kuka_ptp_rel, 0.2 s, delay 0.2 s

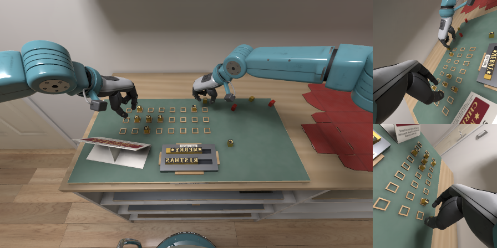R joints 99 23 -109 76 91 -38 -17, 606 -74 85, 19 -17 -97, 40 91 -8, 19, tips 15 23 125, 16 71 126, 6 43 74. L joints 96 57 -91 123 63 -61 47, 477 171 166, 0 0 -100, -89 46 0, 11, tips 15 -29 124, 16 -65 126, 6 -43 74. Torso joints 310. Base. Head 0 52. Camera 143 0 519, 62 0 -78, 0 -100 0

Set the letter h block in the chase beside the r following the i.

R: PTP_REL {A1 -3.42, A2 -2.07, A3 4.52, A4 -6.71, A5 2.73, A6 -2.50, A7 -10.45}
R: GRIP(18.9)
L: PTP_REL {A1 0.08, A2 0.05, A3 0.04, A4 0.08, A5 0.06, A6 -0.05, A7 0.01}
L: GRIP(11.0)
